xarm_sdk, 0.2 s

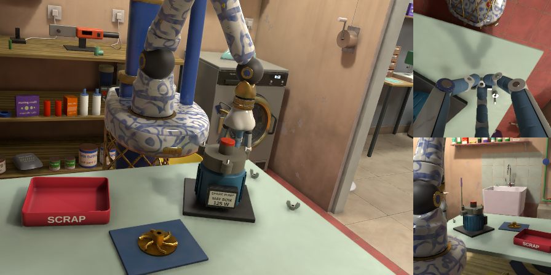R 324 194 49, 1 -1 -100, 10 99 -1, 10, tips 0 -13 146, 10 5 145, -12 7 146. Base. Camera 1257 -263 486, -87 34 -35, 31 94 14
arm.set_servo_cartesian([324.1, 194.5, 49.3, -179.3, 0.6, 174.1])
arm.set_gripper_position(57)
arm.move_thumb(0.0, -12.7, 145.8)
arm.move_index(10.2, 5.2, 144.6)
arm.move_middle(-12.4, 7.0, 146.0)
base.move(0.0, 0.0, 0.0)

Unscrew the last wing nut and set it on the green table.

arm.set_servo_cartesian([323.9, 195.4, 27.9, -179.7, 0.6, 169.7])
arm.set_gripper_position(0)
arm.move_thumb(0.0, -7.1, 142.9)
arm.move_index(1.8, 2.1, 140.1)
arm.move_middle(-1.8, -0.2, 140.0)
base.move(-0.1, 0.2, 0.0)
